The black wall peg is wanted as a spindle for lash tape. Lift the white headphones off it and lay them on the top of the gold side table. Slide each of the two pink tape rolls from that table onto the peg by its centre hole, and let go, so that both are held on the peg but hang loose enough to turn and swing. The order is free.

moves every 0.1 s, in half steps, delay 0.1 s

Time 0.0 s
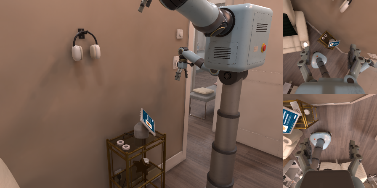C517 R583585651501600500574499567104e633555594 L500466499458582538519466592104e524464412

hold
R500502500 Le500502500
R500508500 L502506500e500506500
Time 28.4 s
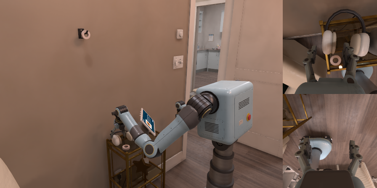C517 R587700647508599492574500567104e634661594 L456665556480593530583500555076e515649485

L567510456504486501500
L556512466504488499500
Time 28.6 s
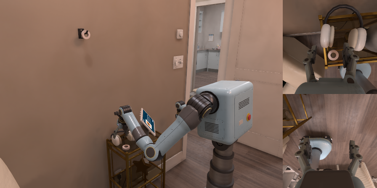C517 R587700647508599492574500567104e634661594 L463665551477592530580501559076e518652476

L536508476502492500500
L520506488
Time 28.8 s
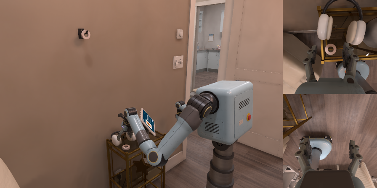C517 R587699647508599492574500567104e634661594 L468666548475592530578500563076e520653472

L509504494500498498500
L504500497
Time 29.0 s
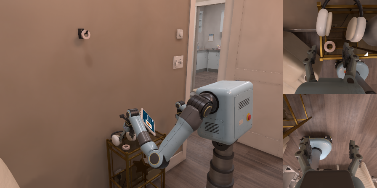C517 R587699647508599492574500567104e634661594 L470667547475592530577500564076e520653471

hold
L502500500
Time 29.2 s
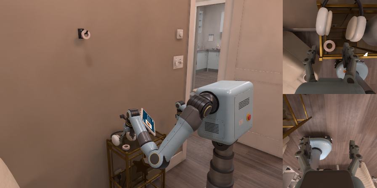C517 R587699647508599492574500567104e634661594 L470667547475592530577500564076e520653470

hold
hold
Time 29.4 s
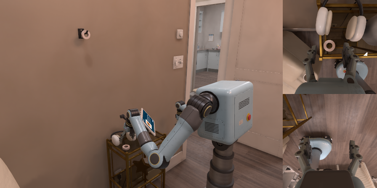C517 R587699647508599492574500567104e634661594 L470667547475592530577500564076e520653470

hold
L498516502
L495536505
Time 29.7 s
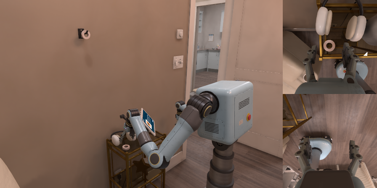C517 R587699647508599492574500567104e634661594 L470668547475592530577500564076e521653471

L493550507
L493552506
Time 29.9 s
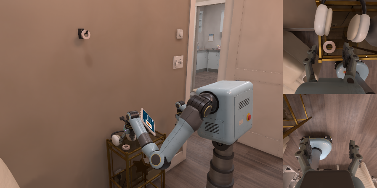C517 R587699647508599492574500567104e634661594 L469674548476592530577500564076e524655471

L495542505
L497530505
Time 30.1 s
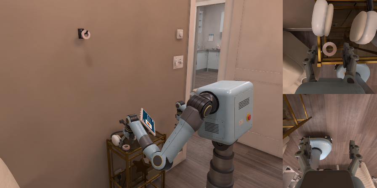C517 R587699647508599492574500567104e634661594 L468679548476592530577500564076e526657472

L498518502
L500508500
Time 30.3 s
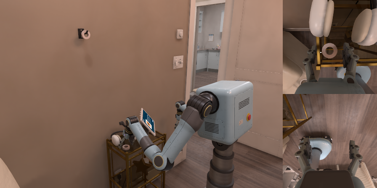C517 R587700647508599492574500567104e634661594 L468682549475592530577500564076e527657472

hold
hold
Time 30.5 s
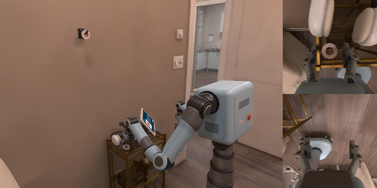C517 R587699647508599492574500567104e634661594 L468682549475592530577500564076e527657472

L500498500500500500460
L500498500500500500460
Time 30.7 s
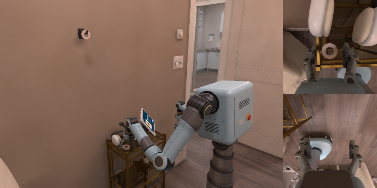C517 R587699647508599492574500567104e634661594 L468682549475592530577500564069e527657472

L500500500500500500460
hold
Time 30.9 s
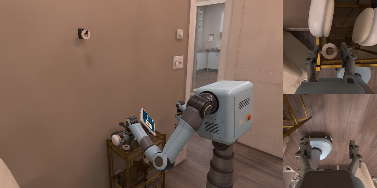C517 R587699647508599492574500567104e634661594 L468682549475592530577500564050e527657473

hold
hold
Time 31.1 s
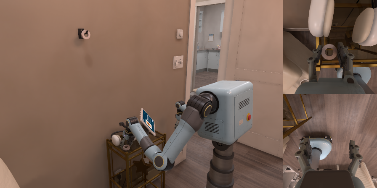C517 R587699647508599492574500567104e634661594 L468682549475592530577500564046e527657473

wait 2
L503480495
L507456493500500502500
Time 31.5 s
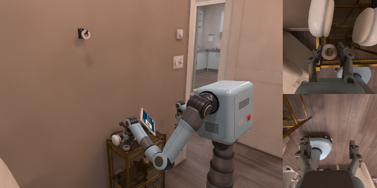C517 R587700647508599492574500567104e634661594 L468682549476592530577500564045e526657472

L504428491
L500408490501502504500
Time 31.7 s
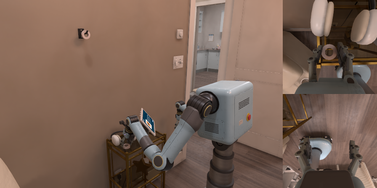C517 R587699647508599492574500567104e634661594 L469676548475592530577500564045e523655471

L488396490500506508500
L478392494498508513500
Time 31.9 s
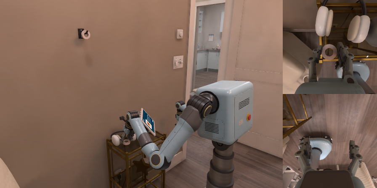C517 R587700647508599492574500567104e634661594 L469665547473591531578502563045e518651470

L473390495501508514500
L471390496501506516500
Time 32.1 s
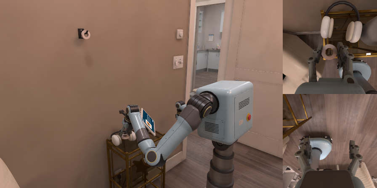C517 R587700647508599492574500567104e634661594 L466653546469590532580506560045e512645471

L470392494501506516500
L468392494503506516500
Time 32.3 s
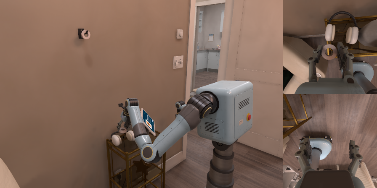C517 R587699647508599492574500567104e634661594 L462641546465588533580510558045e507640472

L469392496505506515500
L469392496505506515500
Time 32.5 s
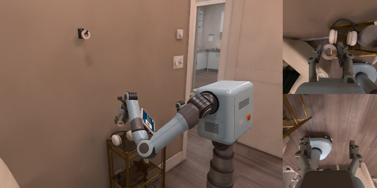C517 R587699647508599492574500567104e634661594 L458626545460584536581515556045e502634474

L467392497507506515500
L467392497509506514500
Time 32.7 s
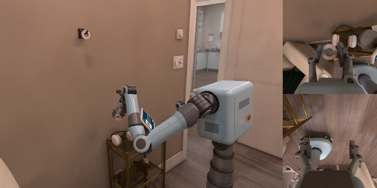C517 R587700647508599492574500567104e634661594 L455617545457582538582517555045e498628475

L467392497511504516500
L469390496511504516500
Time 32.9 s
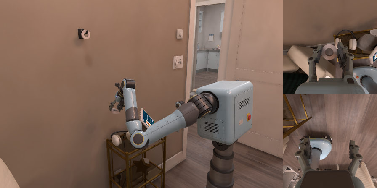C517 R587700647508599492574500567104e634661594 L452605545454579542582519554045e494622477

L469390496513504516500
L471390496513504516500
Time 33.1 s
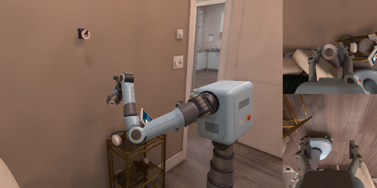C517 R587700647508599492574500567104e634661594 L448593544451574546582521553045e491616479

L472390493515504515500
L474388491515504513500
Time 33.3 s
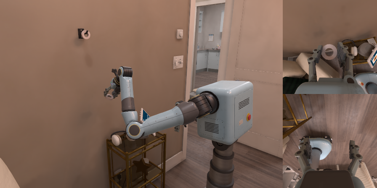C517 R587700647508599492574500567104e634661594 L444578543447567552582523553045e489610482

L475388489515504513500
L477388488517504515500
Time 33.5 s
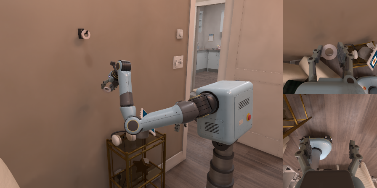C517 R587699647508599492574500567104e634661594 L441566542446562556582524553045e487604485

L479388488517504515500
L479388488517504513500
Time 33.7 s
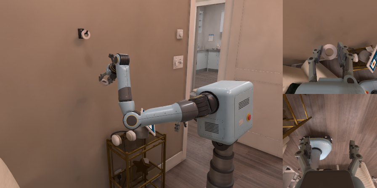C517 R587700647508599492574500567104e634661594 L439557541444557560581524553045e486597487

L480388490519504513500
L479388488521504512500
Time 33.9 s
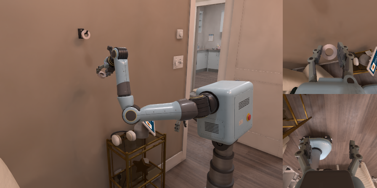C517 R587700647508599492574500567104e634661594 L437544540443551565582524553045e486590490

L480386490523504514500
L478386492523504514500
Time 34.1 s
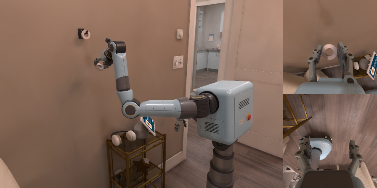C517 R587699647508599492574500567104e634661594 L434529538442541571582523553045e486583492

L476386495524504516500
L475386499524502516500
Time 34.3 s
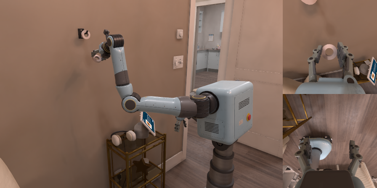C517 R587700647508599492574500567104e634661594 L432520538442534574582523553045e486575494

L477392498524500516500
L482402500522500516500
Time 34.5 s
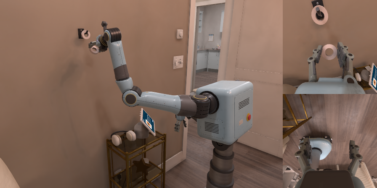C517 R587699647508599492574500567104e634661594 L429508538442525577581523554045e488567496

L485428499517500513500
L490454500512500508500
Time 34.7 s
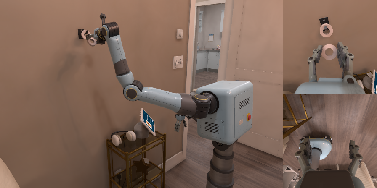C517 R587700647508599492574500567104e634661594 L427498537441516579580523555045e489562497

L494476501507500505500
L498490502
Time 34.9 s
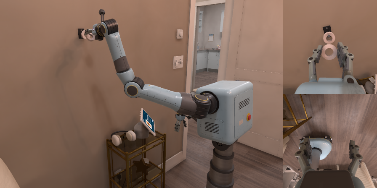C517 R587700647508599492574500567104e634661594 L426494537441512580580523556045e490561497

L500496502
hold
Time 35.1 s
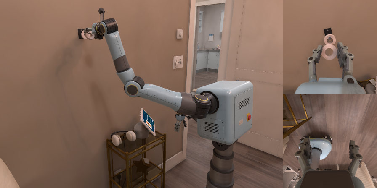C517 R587700647508599492574500567104e634661594 L426493538441511580580523556045e490560497

L502498500
hold
hold
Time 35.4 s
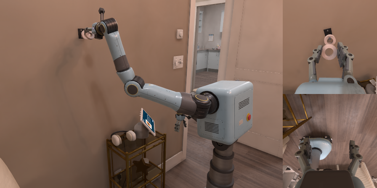C517 R587699647508599492574500567104e634661594 L426493538441511580580523556045e490560498

hold
L494488511
L489476525500500498500
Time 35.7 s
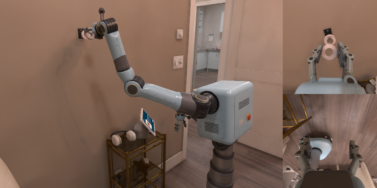C517 R587699647508599492574500567104e634661594 L426493538441511580580523556045e490559498

L488468533498498498500
L489468535498498498500
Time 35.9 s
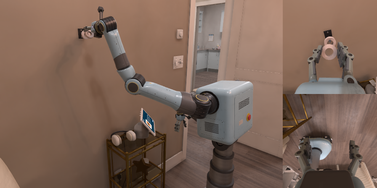C517 R587700647508599492574500567104e634661594 L424489542441513580580522556045e493553501

L486480531
L485494526502498502500
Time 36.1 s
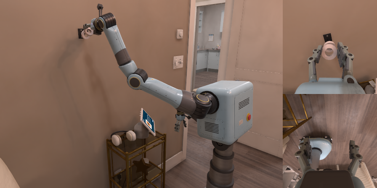C517 R587699647508599492574500567104e634661594 L423487545441513580580522555045e496548503

L484506520505498505500
L487514515507500507500
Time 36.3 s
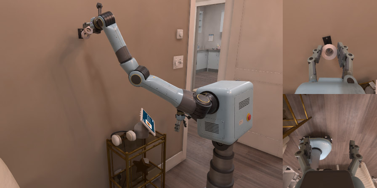C517 R587700647508599492574500567104e634661594 L421487548441512579580522556045e495550504

L490516510513500512500
L491514508520500518500
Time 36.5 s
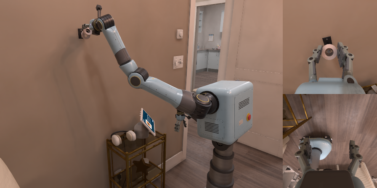C517 R587700647508599492574500567104e634661594 L420489550440508580579523557045e493556504

L493514507525502522500
L493514507525502522500
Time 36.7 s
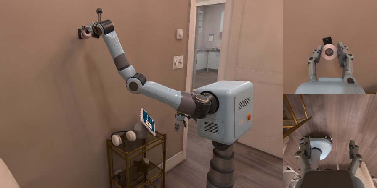C517 R587699647508599492574500567104e634661594 L419491550439497579577524559045e490565503

L492510510523502522500
L490506512522502520500
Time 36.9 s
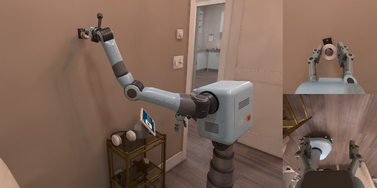C517 R587699647508599492574500567104e634661594 L418492551441484579575525561045e488573502

L490506512520500516500
L491506508515500513500
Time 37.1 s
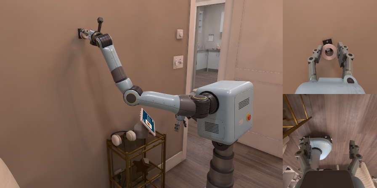C517 R587699647508599492574500567104e634661594 L416493553442474577573526563045e487578501

L497502505508500509500
L500500500
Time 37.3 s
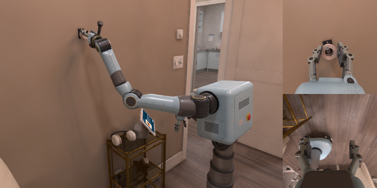C517 R587699647508599492574500567104e634661594 L415493554444468576572526564045e487580501

hold
hold
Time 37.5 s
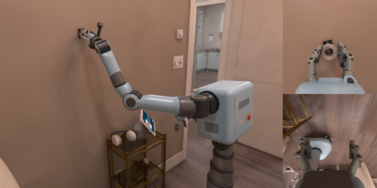C517 R587699647508599492574500567104e634661594 L415493554444467576572526565045e487581501

L500500500500500500522
hold
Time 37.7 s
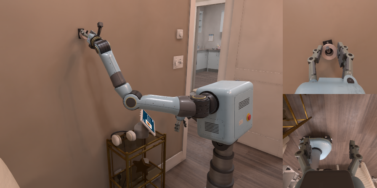C517 R587699647508599492574500567104e634661594 L415493554444467576572526565047e487581501

hold
L502498500
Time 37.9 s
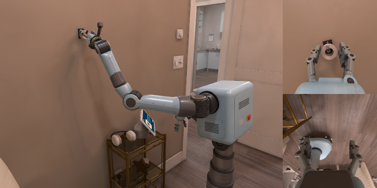C517 R587700647508599492574500567104e634661594 L415494554444467576572526565067e487581501

hold
hold
L504498497
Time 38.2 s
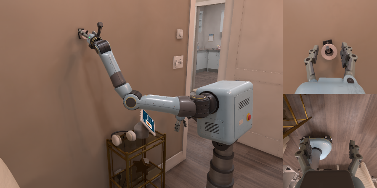C517 R587699647508599492574500567104e634661594 L415494554444467576572526565068e487580501

L515500485
L531502469500500500536
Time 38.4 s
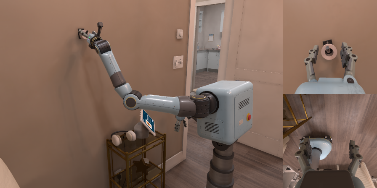C517 R587700647508599492574500567104e634661594 L416493553444467576572526565068e487581500

L549502451500496500500
L568504441500492500500
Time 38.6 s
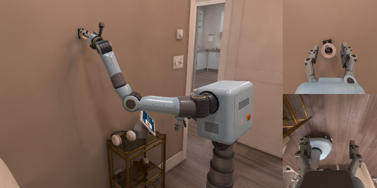C517 R587700647508599492574500567104e634661594 L420494549443467575571526565072e486585495

L581504449500484500500
L582504463500476500500
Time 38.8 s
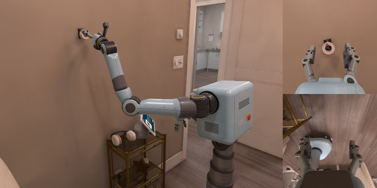C517 R587699647508599492574500567104e634661594 L428494543440467573568526568096e486589490

L567502476500478500500
L545500483500484500500
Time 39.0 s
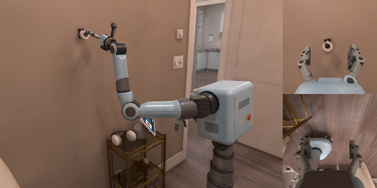C517 R587699647508599492574500567104e634661594 L437495540433467567562526574104e486591488

L522500489500492500500
hold
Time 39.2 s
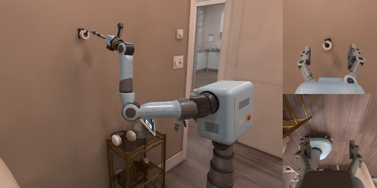C517 R587699647508599492574500567104e634661594 L441495538430467563558526577104e486592489

hold
hold
